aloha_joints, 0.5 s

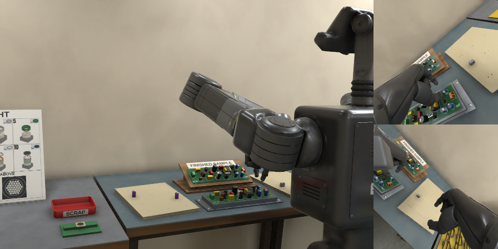R joints 90 70 -77 127 68 -70 46, 444 -242 944, 0 0 -100, 97 25 0, 24, tips 15 19 124, 15 74 125, 6 43 74, -10 40 66, -21 39 59. L joints 109 10 -111 107 57 -76 107, 473 -39 879, 5 0 -100, -100 -1 -5, 10, tips 15 -29 124, 15 -65 126, 6 -43 74, -10 -41 66, -22 -40 59. Torso joints 233. Camera -658 727 1301, 90 -38 -19, -38 -92 6
[1.899, 0.169, -1.934, 1.871, 0.989, -1.331, 1.868, 0.10, 0.015, -0.029, 0.124, 0.015, -0.065, 0.126, 0.006, -0.043, 0.074, -0.010, -0.041, 0.066, -0.022, -0.040, 0.059, 1.572, 1.222, -1.348, 2.224, 1.178, -1.226, 0.800, 0.25, 0.015, 0.019, 0.124, 0.015, 0.074, 0.125, 0.006, 0.043, 0.074, -0.010, 0.040, 0.066, -0.021, 0.039, 0.059, 0.233]

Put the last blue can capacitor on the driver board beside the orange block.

[1.937, 0.320, -1.936, 1.998, 0.980, -1.310, 1.812, 0.24, 0.015, -0.020, 0.124, 0.015, -0.074, 0.126, 0.006, -0.043, 0.073, -0.010, -0.041, 0.066, -0.021, -0.039, 0.059, 1.573, 1.220, -1.348, 2.226, 1.177, -1.228, 0.802, 0.26, 0.015, 0.020, 0.124, 0.014, 0.074, 0.125, 0.006, 0.043, 0.074, -0.010, 0.040, 0.066, -0.021, 0.039, 0.059, 0.233]
